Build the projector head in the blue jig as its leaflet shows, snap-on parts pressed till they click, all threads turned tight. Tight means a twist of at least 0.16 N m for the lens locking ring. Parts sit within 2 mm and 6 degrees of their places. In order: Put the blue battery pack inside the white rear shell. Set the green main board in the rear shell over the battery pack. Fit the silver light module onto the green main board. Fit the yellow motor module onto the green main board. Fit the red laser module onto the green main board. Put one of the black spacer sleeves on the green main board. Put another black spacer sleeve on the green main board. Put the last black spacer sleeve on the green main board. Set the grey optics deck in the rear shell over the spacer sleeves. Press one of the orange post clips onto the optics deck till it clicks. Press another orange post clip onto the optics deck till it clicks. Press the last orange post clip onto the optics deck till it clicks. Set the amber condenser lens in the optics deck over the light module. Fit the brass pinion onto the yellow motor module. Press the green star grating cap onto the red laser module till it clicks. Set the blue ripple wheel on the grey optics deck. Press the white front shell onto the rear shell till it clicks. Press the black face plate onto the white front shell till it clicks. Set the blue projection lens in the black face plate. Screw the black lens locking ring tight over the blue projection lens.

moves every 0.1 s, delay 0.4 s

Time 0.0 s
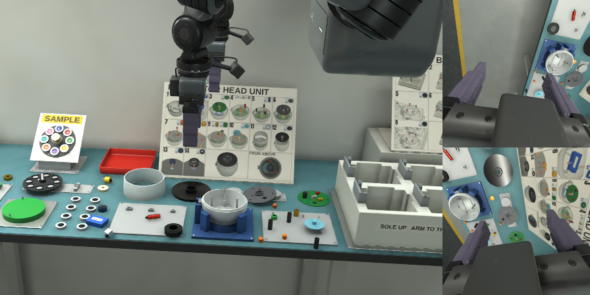C523 R502615627500600500502500600094e561519659 L491609518500600500502500600094e485487464

hold
R500497500 L500497500
R500490500e500491500 L500490500e500491500
R500482500e500482500 L500482500e500482500
R500477501e500477500 L500477500e500478500
R500477500e500477500 L500477500e500477499
R500479500e500479500 L500479500e500479500
R500484500e499482500 L500485500e500483502
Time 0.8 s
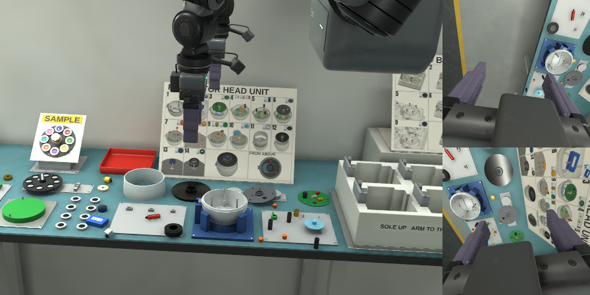C523 R502611626500600500502500600094e561517659 L491605518500600500502500600094e485485464

L500493500e500491502
hold
hold
L500499500
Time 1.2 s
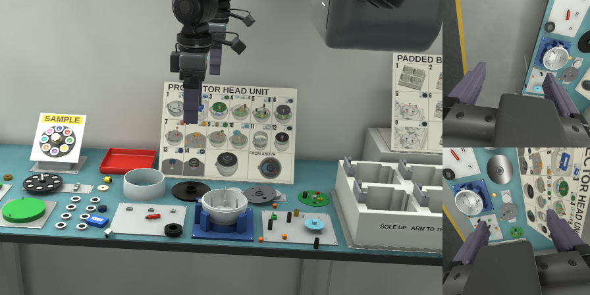C523 R501601627500600500502500600094e561507659 L491595518500600500502500600094e485475464

R500499500
hold
L501500500
L503500501501499499500
L507501503501498498500
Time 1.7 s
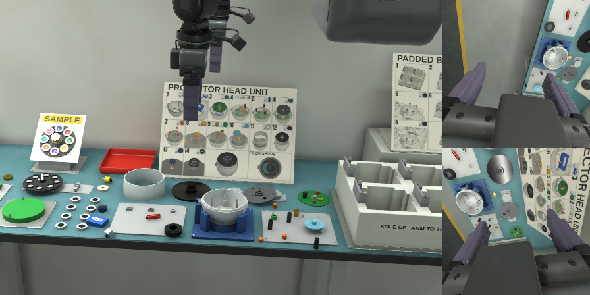C523 R502601626500600500502500600094e561504659 L491594518500600500502500600094e485473464

L511501504502496498500e495507500
L514501505502495497500e493510499
L518500506503494496500e492512498
L521500507504492495500e492513498
L524499508504491493500e490517497
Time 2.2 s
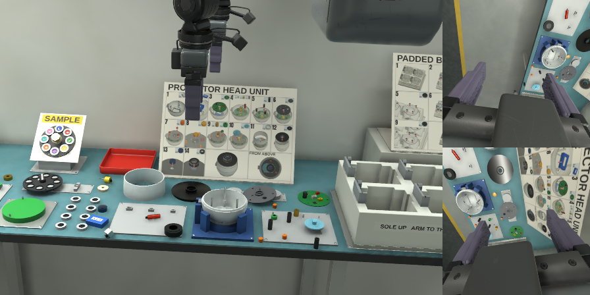C523 R502601626500600500502500600094e561504659 L492595519501600501501499600094e484474464

L526498509504490492500e489520496
L528496510504488492500e488524496
L529494512505486491500e488525495
L529491513505484489500e488526493
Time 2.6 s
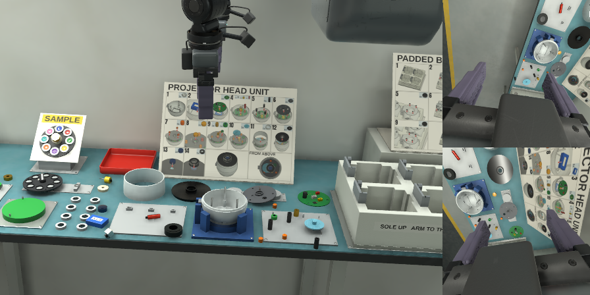C523 R502601626500600500502500600094e561504659 L498595525504600508491492599094e482479462

L529488513505482488500e488529492
L529486514505481487500e488532491
L526483515505479485500e491535490
L523480516504478484500e491536488
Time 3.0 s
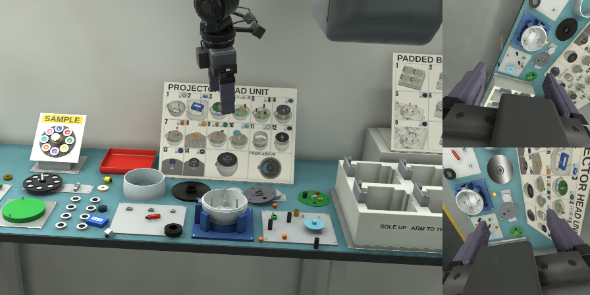C523 R502601626500600500502500600094e561504659 L507593534509597521472482594094e478489459

L519477516503476483500e491541486
L513476516503474482500e493541484
L508475516502472480500e496543482
L502474516501471479500e497544480
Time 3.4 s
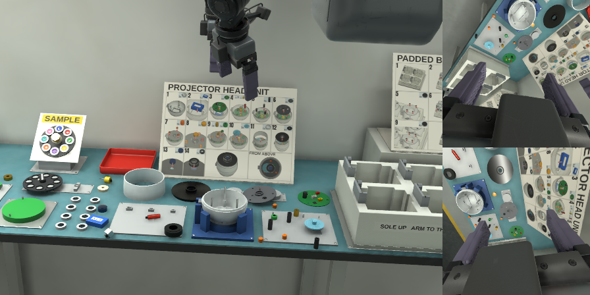C523 R502601627500600500502500600094e561504659 L516587545514591539442475578094e475503453

L495474515501470478500e500543478
L489476514501469477500e504545477
L483478513500468476500e508546477
L480480513500469474500e511545476
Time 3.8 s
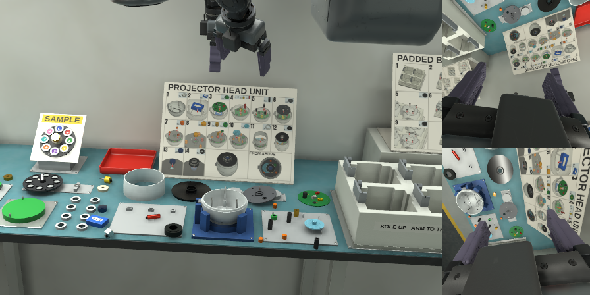C523 R502601626500600500502500600094e561504659 L518576554515579559412483545094e476521446

L479482514501471474500e514544477
L479484514502473474500e519543480
L479485516503475474500e524543482
L479487518504476474500e528543485
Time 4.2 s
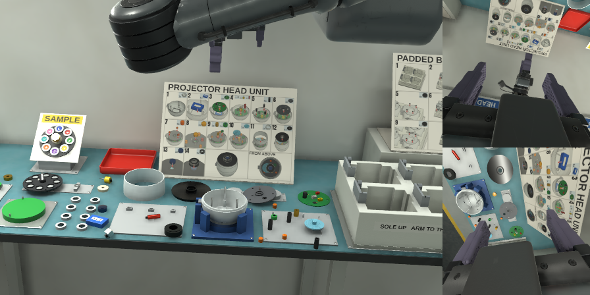C523 R502601626500600500502500600094e561504659 L510564557503563578401515492094e484545436

L477490518504477475500e532541488
L474495517504478475500e536540489
L470500515503478475500e540537488
L467507511502477475500e543534488
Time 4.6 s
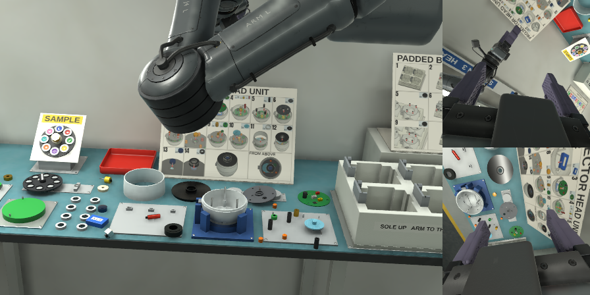C523 R502601626500600500502500600094e561504659 L500558558491549587419547465094e493559434

L463515507500476476500e545531487
L461524501498476477500e546528487
L460532495497476477500e547524486
L461540489495475477500e548521485
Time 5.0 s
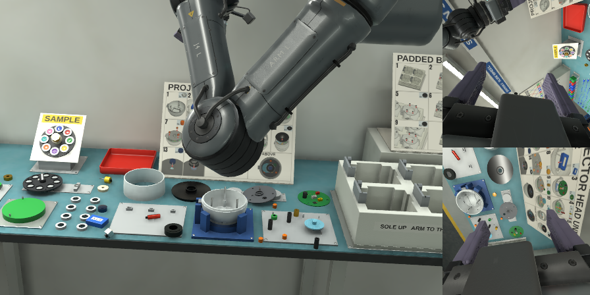C523 R502601626500600500502500600094e561504659 L486556560474536590455578456094e509576436

L461549481493474477500e549516485
L458557472491473477500e548513485
L450567460488469476500e547509488
L441572444485466476500e542505492
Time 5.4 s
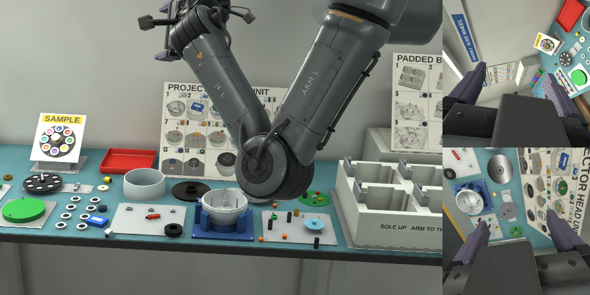C523 R502601626500600500502500600094e561504659 L470566553454536581500592460094e529588440

L437566433483466479500e529502497
L439554430484468483500e516501502
L445542431485471485500e506501504
L454533433487474487500e499500505
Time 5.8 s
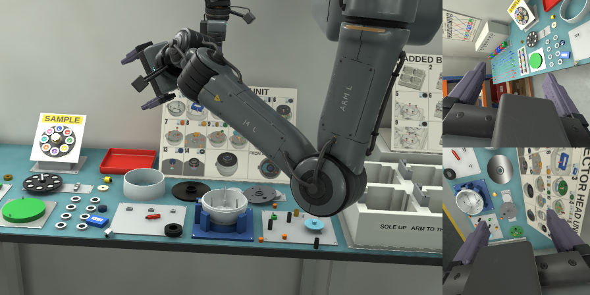C523 R502601626500600500502500600094e561504659 L458592533441555560550582474094e551594444

L462527435488476487500
L472524437490477487500
L479521441491479487500
L487519446492481488500
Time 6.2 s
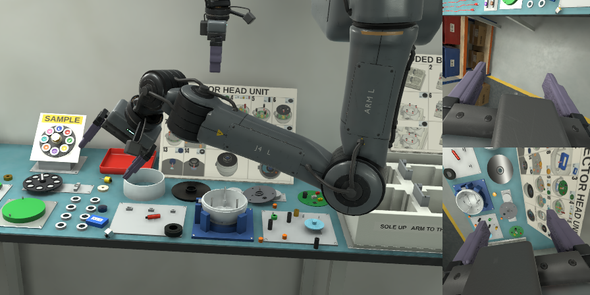C523 R502601626500600500502500600094e561504659 L448619489447582522584553505094e560595450

L493517451493482488500
L498516455494484488500
L502514461495486489500
L506512466496487490500
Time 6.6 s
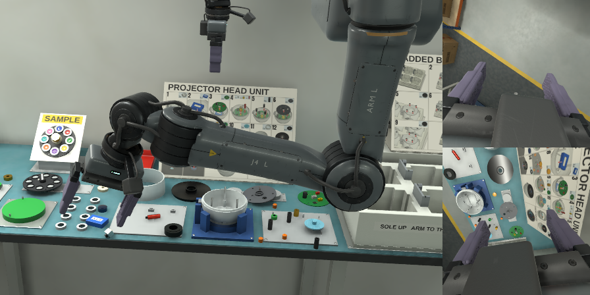C523 R502601626500600500502500600094e561504659 L450629463463593505589534530094e558595452

L507511470497489491500
L507509476498491492500
L507507481498492493500
L507506485498494494500e499500504
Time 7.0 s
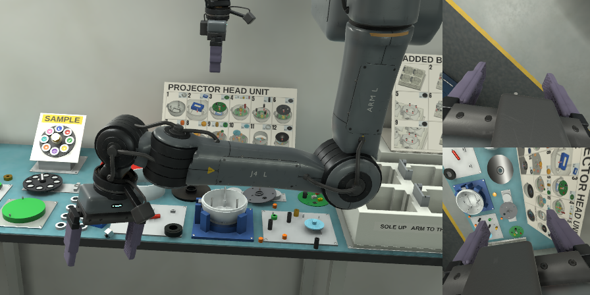C523 R502601626500600500502500600094e561504659 L459638442484599498583514554094e557595453

L505505489499496496500
L503503494499497498500
L502501497
L501500499500500499500
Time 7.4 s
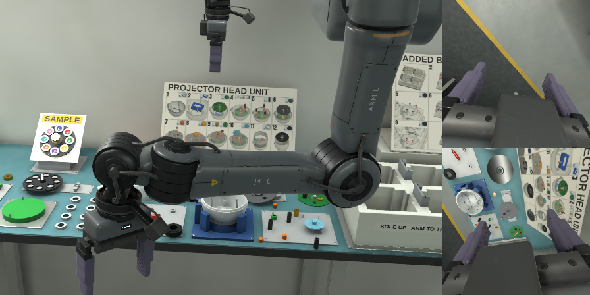C523 R502601626500600500502500600094e561504659 L466641435495600499576504565094e557595454

hold
hold
hold
R499500500
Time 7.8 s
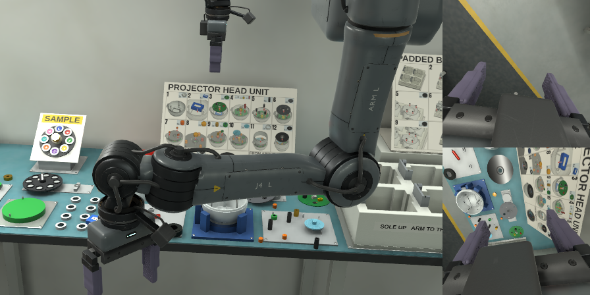C523 R502601626500600500502500600094e561504659 L469643432500600499573501568094e556595455

R496501499500499501500
R488504498500497504500
R479507496500494506500
R471509494500492509500
R500499501500500500500
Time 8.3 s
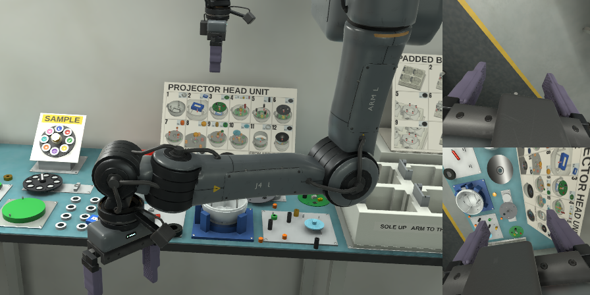C523 R501601626500600500502500600094e561504659 L469643432500600500573500568094e556595455

hold
hold
hold
hold
B500503500
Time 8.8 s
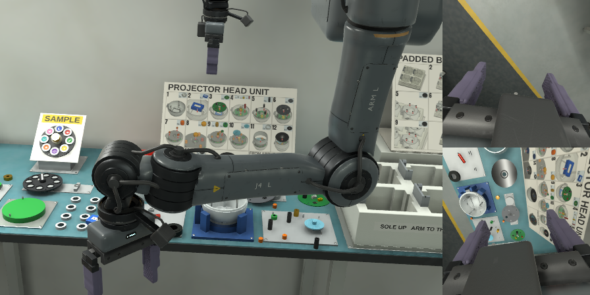C523 R499602625497600498500502600094e560506659 L469642432500600500573500568094e556595455

B500513500
B500526500
B500532500
B500527500
B500513500
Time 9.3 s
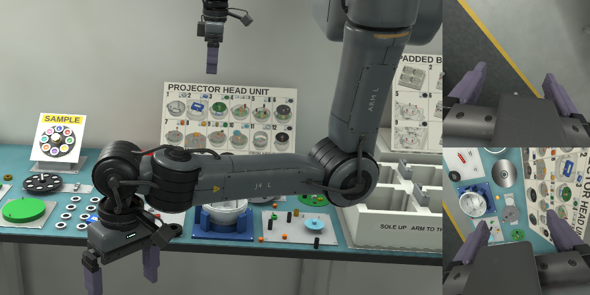C523 R499601623497600499500501600094e560506657 L469643431500600500574500568094e556595453

B501502496
B502498488
B504499480
B505500472
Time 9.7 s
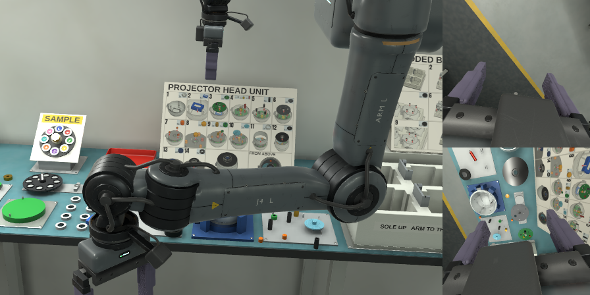C523 R499602611497600498500502600094e560506647 L469642419500600500573500568094e556595443

B506500465
B508499457
B509499450
B510500444
